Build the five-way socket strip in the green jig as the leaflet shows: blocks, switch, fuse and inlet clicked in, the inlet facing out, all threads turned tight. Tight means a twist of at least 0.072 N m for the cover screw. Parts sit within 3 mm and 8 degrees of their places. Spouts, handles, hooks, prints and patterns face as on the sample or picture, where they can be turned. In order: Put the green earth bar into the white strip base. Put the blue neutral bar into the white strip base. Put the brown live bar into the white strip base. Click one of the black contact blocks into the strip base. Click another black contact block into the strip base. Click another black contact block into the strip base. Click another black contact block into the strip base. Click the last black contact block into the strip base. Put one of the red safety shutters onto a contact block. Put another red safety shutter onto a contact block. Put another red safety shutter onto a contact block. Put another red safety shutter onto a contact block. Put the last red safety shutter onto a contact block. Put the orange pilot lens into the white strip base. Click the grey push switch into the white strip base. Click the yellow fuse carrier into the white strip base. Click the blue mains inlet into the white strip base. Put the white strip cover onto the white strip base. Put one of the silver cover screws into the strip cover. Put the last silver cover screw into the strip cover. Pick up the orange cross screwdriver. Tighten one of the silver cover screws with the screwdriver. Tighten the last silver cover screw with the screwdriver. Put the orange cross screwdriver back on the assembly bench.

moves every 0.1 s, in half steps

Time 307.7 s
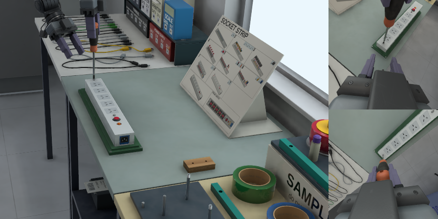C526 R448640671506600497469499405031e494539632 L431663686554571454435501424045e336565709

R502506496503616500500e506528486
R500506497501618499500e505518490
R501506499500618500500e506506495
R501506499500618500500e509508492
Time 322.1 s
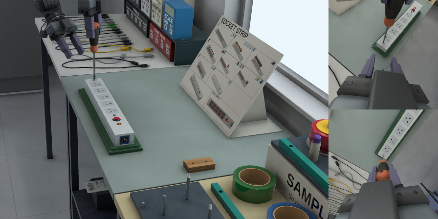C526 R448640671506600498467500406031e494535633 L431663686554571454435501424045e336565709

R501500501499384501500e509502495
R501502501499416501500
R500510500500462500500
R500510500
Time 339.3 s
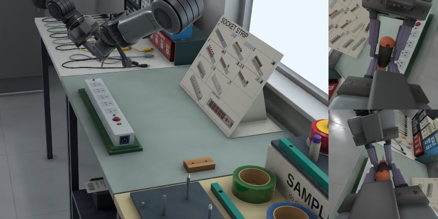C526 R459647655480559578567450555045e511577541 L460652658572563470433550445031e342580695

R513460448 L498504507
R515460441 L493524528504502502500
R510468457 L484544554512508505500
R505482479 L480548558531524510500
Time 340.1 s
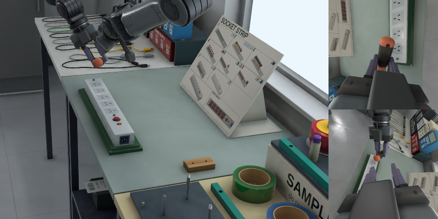C526 R462639643480559578567450555045e515568529 L454666674549585479413549496031e351578705

L479534537544556528500
L479534537539560529500
L479534540534562532500
L479532540531562534500
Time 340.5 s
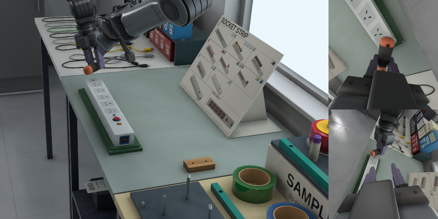C526 R462639643480559578567450555045e515568529 L449674682521597491416523548031e366578710

L481530539525564534500
L482532537517568525500
L485536540509572513500
L483538542502572506500
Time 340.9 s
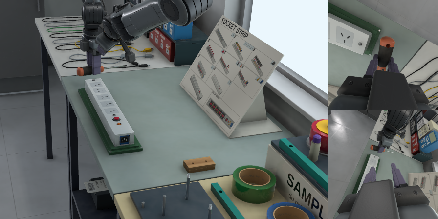C526 R462639643480559578567450555045e515568529 L445682691500600500450500587031e381577712

L485538540500566500500
L490542531499544499500
L492542521500520500500
L497528508501508499500
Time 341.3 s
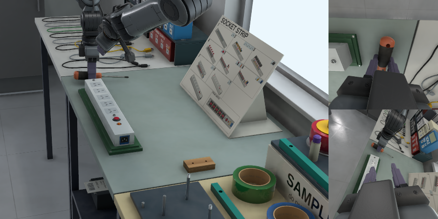C526 R462639643480559578567450555045e515568529 L443691698499600500482500598031e384576713

L501512501
L500506500
L500504500
hold
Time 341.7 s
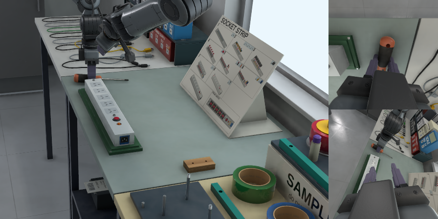C526 R462639643480559578567450555045e515568529 L443693698500600500484500599031e384577712

hold
L500500500499500501515
hold
hold
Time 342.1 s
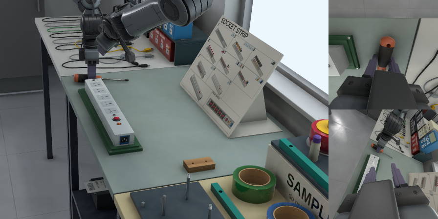C526 R462639643480559578567450555045e515568529 L443693698500600500484500599035e384577712

hold
hold
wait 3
L500470500
L500438500
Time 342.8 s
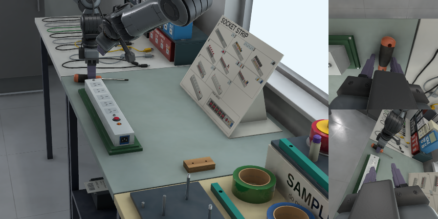C526 R462639643480559578567450555045e515568529 L443690698500600500484500599046e383576713

L500420503
L499418501
L500432500
L500454500500500500500
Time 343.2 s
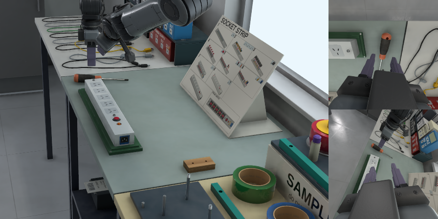C526 R462639643480559578567450555045e515568529 L442674698500600500484500599046e379570719

L501476499
hold
hold
hold
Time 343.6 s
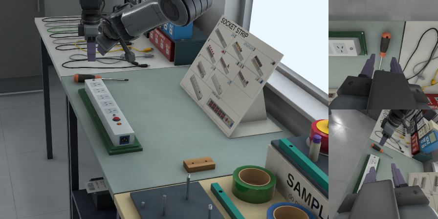C526 R462639643480559578567450555045e515568529 L443670698500600500483500599046e378569720

hold
hold
hold
hold
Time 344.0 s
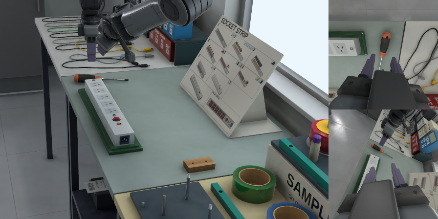C526 R462639643480559578567450555045e515568529 L443671698500600500484500599046e378569720

hold
hold
hold
hold
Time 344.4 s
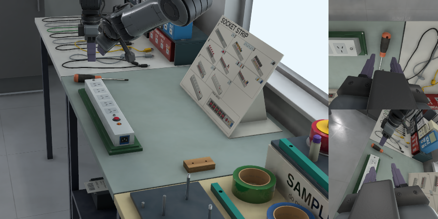C526 R462639643480559578567450555045e515568529 L443671698500600500484500599046e378569720

done
